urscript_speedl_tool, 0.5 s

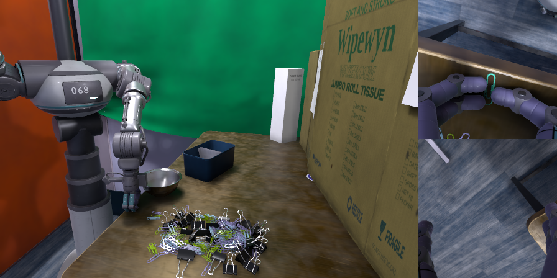R -452 133 386, 0 100 0, 73 0 68, 83, tips 0 -50 96, 8 49 97, -8 49 97. L -189 364 561, 0 100 -3, 5 3 100, 3, tips 0 8 83, 8 -6 84, -8 -6 84. Camera 361, 0 30 95, 100 -1 0

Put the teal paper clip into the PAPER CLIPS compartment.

speedl(in_tool([0.000, 0.000, 0.000, 0.00, 0.00, 0.00]), a=5) # right
rq_move(0) # right
set_thumb([0.000, 0.000, 0.000]) # right
set_index([0.000, 0.000, 0.000]) # right
set_middle([0.000, 0.000, 0.000]) # right
speedl(in_tool([0.004, -0.006, -0.018, 0.00, 0.00, 0.00]), a=5) # left
rq_move(254) # left
set_thumb([0.000, 0.000, 0.000]) # left
set_index([0.000, 0.000, 0.000]) # left
set_middle([0.000, 0.000, 0.000]) # left
